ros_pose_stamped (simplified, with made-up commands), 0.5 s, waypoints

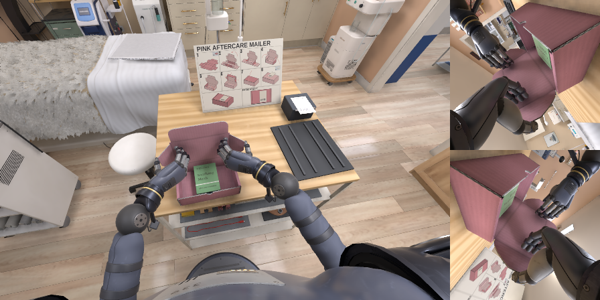R 492 -89 1027, 99 2 -16, -2 100 -1, 53, tips 15 3 124, 21 71 125, 4 71 125, -13 72 122, -28 71 109. L 474 118 1026, 97 16 -17, -16 99 1, 54, tips 15 -4 124, 21 -74 126, 4 -72 125, -13 -71 121, -28 -71 109. Base. Head -8 54. Camera 122 -10 1522, 58 -8 -81, -14 -99 0
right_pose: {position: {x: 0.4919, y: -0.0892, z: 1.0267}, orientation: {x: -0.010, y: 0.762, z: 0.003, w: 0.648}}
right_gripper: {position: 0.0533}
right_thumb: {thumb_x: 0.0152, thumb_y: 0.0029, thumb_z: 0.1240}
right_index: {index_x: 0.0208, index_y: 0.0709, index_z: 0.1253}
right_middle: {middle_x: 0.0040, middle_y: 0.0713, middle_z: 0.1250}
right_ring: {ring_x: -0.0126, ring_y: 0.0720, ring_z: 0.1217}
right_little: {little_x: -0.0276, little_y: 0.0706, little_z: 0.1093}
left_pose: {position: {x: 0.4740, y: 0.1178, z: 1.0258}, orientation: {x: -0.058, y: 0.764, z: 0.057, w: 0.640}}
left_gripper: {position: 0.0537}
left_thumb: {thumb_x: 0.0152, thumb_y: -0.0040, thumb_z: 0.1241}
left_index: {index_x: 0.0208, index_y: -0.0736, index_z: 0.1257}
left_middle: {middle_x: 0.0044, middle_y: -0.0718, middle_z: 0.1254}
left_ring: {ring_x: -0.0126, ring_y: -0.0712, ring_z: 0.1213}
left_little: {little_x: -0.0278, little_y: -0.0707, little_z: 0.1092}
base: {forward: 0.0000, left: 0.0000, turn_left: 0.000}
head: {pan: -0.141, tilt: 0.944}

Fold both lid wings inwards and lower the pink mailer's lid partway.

right_pose: {position: {x: 0.4784, y: -0.0732, z: 1.0263}, orientation: {x: 0.014, y: 0.763, z: -0.025, w: 0.646}}
right_gripper: {position: 0.0304}
right_thumb: {thumb_x: 0.0151, thumb_y: 0.0066, thumb_z: 0.1241}
right_index: {index_x: 0.0208, index_y: 0.0612, index_z: 0.1253}
right_middle: {middle_x: 0.0041, middle_y: 0.0627, middle_z: 0.1250}
right_ring: {ring_x: -0.0126, ring_y: 0.0622, ring_z: 0.1217}
right_little: {little_x: -0.0276, little_y: 0.0608, little_z: 0.1093}
left_pose: {position: {x: 0.4639, y: 0.0984, z: 1.0264}, orientation: {x: -0.077, y: 0.761, z: 0.081, w: 0.639}}
left_gripper: {position: 0.0302}
left_thumb: {thumb_x: 0.0152, thumb_y: -0.0072, thumb_z: 0.1242}
left_index: {index_x: 0.0207, index_y: -0.0619, index_z: 0.1257}
left_middle: {middle_x: 0.0044, middle_y: -0.0620, middle_z: 0.1255}
left_ring: {ring_x: -0.0126, ring_y: -0.0635, ring_z: 0.1213}
left_little: {little_x: -0.0279, little_y: -0.0609, little_z: 0.1092}
